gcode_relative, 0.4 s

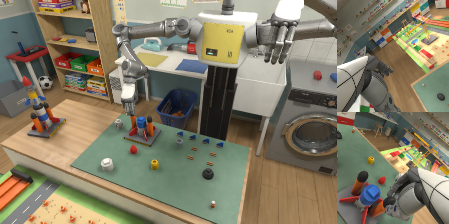R 565 -349 164, 0 0 -100, 97 26 0, 20, tips 15 32 135, 26 67 136, 7 68 136, -11 47 60. L 632 237 595, 0 0 -100, -100 0 0, 104, tips 9 10 133, 25 -112 135, 7 -113 135, -11 -113 131. Base. Camera 1328 197 830, -74 -32 -59, -39 92 -1

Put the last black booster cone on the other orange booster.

T1 G91 G1 X0.3 Y-0.6 Z-9.9 A0.0 B0.0 C0.0 S4.9
T1 M100 (thumb) 0.0 -1.0 0.0
